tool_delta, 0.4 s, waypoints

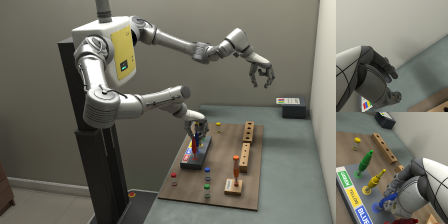R 58 680 1197, 3 100 0, 97 -3 24, 7, tips 16 34 134, 25 55 134, 6 59 132, -11 46 60. L 369 535 1367, 0 100 0, -96 0 28, 28, tips 15 -29 134, 26 -72 136, 7 -73 135, -11 -44 71. Camera 793, -4 42 91, 100 10 0

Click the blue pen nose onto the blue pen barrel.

R499498495502501501502t500499500i500501500m500501500r500499501 L500498501500500500501t500500500i500500499m500501499r500500500
